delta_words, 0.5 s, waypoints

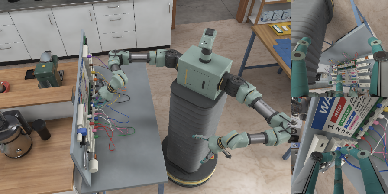R -341 1106 950, -69 72 -11, 71 70 9, 5, tips 0 -4 141, 14 3 144, -13 3 144. L 287 1205 694, -41 85 34, -22 27 -94, 142, tips 0 82 147, 71 -41 147, -71 -41 147. Base. Camera 1491, -3 74 67, 100 4 0

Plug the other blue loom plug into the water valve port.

R left 21 up 8 near 31 tipnear 1 tipleft 8 open 10t500506497i465491473m535491473 L right 0 tipaway 0 B500500500
